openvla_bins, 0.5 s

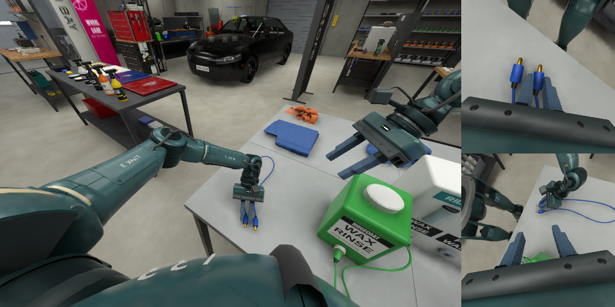R 255 26 363, -58 60 54, 1 -66 75, 50. L 57 241 580, -9 99 7, -99 -10 11, 17. Base. Head 18 42. Camera 586, 0 -74 -67

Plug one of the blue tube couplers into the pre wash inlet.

97 166 166 128 88 94 108 92 85 138 128 126 127 1 128 128 128 128 128
